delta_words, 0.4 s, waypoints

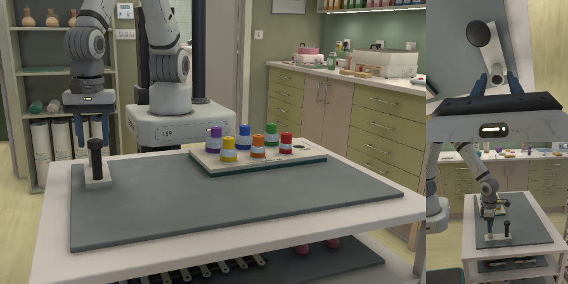R -281 261 866, 0 100 1, -99 0 -13, 45. Base. Camera 351, 0 29 96, 100 -1 0

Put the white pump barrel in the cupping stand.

R down 2 tipaway 0 close 19 B500500500
